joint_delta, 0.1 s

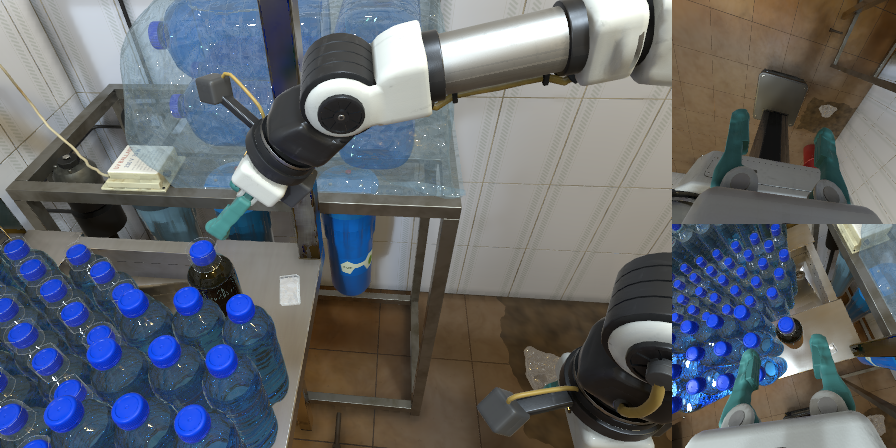R joints -10 34 -6 68 -6 38 15, 678 -134 292, 66 -6 -75, -8 -100 0, 55. L joints -24 0 2 126 0 54 27, 338 41 182, 0 0 -100, 0 -100 0, 72. Torso joints 671. Camera 509 207 611, 12 -70 -70, -99 -11 -5

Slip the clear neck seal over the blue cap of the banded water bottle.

done
